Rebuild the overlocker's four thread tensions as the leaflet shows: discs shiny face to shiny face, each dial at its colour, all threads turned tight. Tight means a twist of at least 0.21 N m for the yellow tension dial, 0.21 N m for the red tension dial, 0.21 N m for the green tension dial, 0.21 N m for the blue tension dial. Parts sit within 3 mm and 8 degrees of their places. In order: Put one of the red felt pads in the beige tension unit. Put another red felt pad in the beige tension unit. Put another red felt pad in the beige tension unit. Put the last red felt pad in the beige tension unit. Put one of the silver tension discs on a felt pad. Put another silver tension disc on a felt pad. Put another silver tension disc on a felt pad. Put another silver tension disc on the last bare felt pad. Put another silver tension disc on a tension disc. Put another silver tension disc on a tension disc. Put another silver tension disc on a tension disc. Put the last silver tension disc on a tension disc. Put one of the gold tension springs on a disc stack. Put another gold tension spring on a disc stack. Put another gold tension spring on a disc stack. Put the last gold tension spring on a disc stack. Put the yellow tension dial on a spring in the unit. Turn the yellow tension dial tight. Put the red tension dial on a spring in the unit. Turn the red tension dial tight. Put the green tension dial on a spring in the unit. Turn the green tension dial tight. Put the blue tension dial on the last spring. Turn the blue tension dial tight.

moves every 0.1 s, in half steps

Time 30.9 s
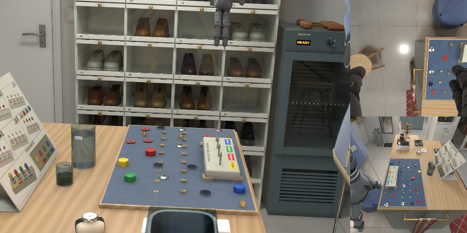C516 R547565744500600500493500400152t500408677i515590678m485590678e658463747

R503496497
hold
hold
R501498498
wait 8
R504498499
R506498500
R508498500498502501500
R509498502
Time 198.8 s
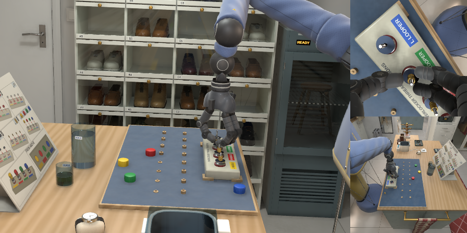C516 R541636640500600500575500434016t500480658i515519660m485518660e563511738

R501484498
R502468501e519482509
R508454519e541476525
R517450541
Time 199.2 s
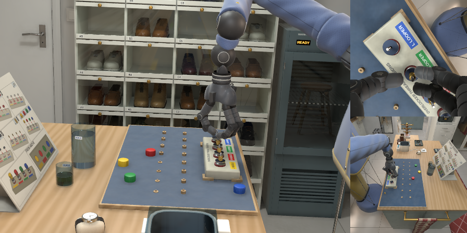C516 R541629643500600500575500434016t500480658i515519660m485518660e567507740

R525468568
R529494587
R530512593e587540580
R530520591e587542574
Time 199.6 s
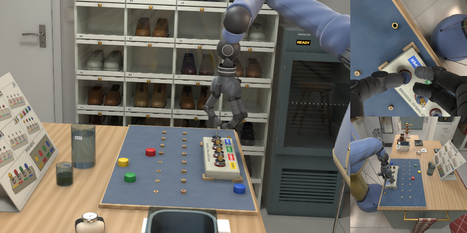C516 R547628662500600499575500434016t500480658i515518660m485518660e585512756

R528528588e583554567
R530532585e584560564
R527536575e574560553
R520538561e561552542
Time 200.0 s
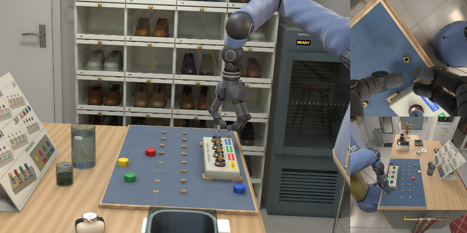C516 R553636680500600499576499434016t500480658i515518660m485518660e603523769

R513532538
R507522517
R503510503
hold
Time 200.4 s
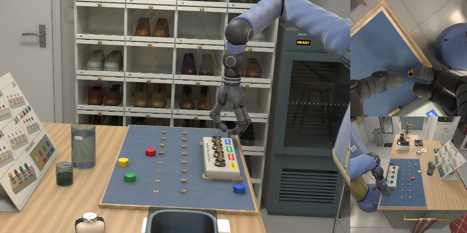C516 R554641684500600500575500434016t500480658i515518660m485518660e607528773

hold
hold
R502506499
R502518499
R501522498
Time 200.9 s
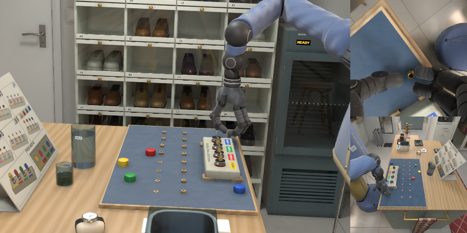C516 R554643685500600500575500434016t500480658i515518660m485518660e607529773

R501520498
R501516498
R501510498
hold
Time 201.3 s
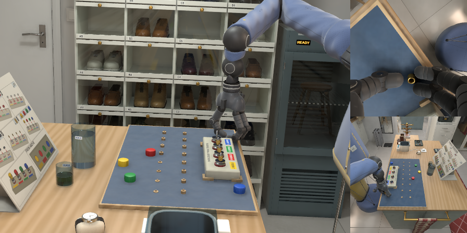C516 R554647684500600500575500434016t500480658i515518660m485518660e606531773

hold
R504498499t500505500i500496500m500496500
Rt500506500i500495500
Ri500495500m500495500
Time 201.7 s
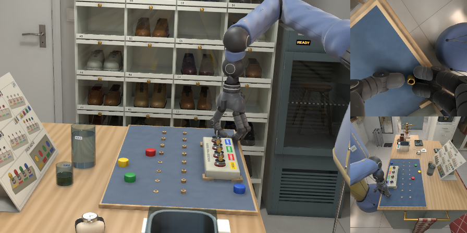C516 R554647685500600500575500434010t500483658i515516660m485516660e606531773

Rt500504500i500495500m500495500
Rt500503500i500495500m500495500
Rt500503500i500495500m500495500
Rt500504500i500495500m500495500
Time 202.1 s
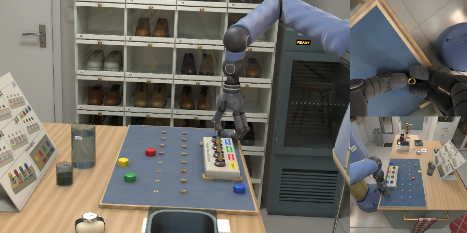C516 R554647685500600500575500434001t500487659i515510660m485511660e606531773

Rt500499500i500500499m500500499
Rt500500499i500500499m500500499
hold
Rt500503499i500498500m500498500
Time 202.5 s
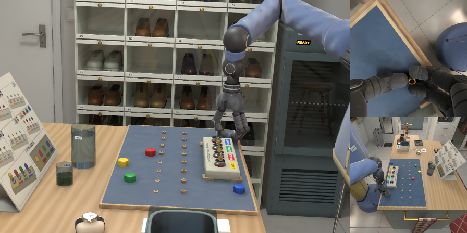C516 R554647685500600500575500434000t500488658i515509659m485510659e606531773

hold
hold
R501486498
R501476496
